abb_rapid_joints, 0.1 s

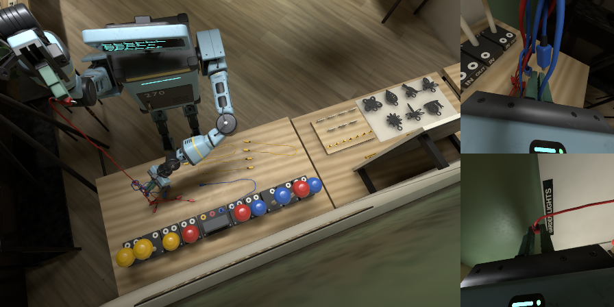R joints 140 1 -8 50 29 -89 92, 500 -148 1762, 92 39 -6, -4 -6 -100, 13. L joints 89 5 -104 81 40 -22 45, 499 -190 950, 37 -75 -55, -90 -43 -1, 3. Torso joints 500. Base. Camera 848 85 2208, -33 13 -94, 24 97 5
T_ROB_R: MoveAbsJ [139.6,1.2,-8.4,50.0,29.1,-88.8,91.7], vmax, fine, tool0;
T_ROB_R: g_MoveTo 12.8;
T_ROB_L: MoveAbsJ [88.5,4.5,-104.3,81.1,40.2,-21.6,45.0], vmax, fine, tool0;
T_ROB_L: g_MoveTo 2.6;
Set_torso [500.3];
Set_base [0.0,0.0,0.0];

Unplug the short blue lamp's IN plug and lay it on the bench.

T_ROB_R: g_MoveTo 0.0;
T_ROB_L: MoveAbsJ [88.0,4.5,-104.3,81.1,39.7,-21.8,45.0], vmax, fine, tool0;
T_ROB_L: g_MoveTo 0.1;
Set_base [0.0,-0.1,0.0];
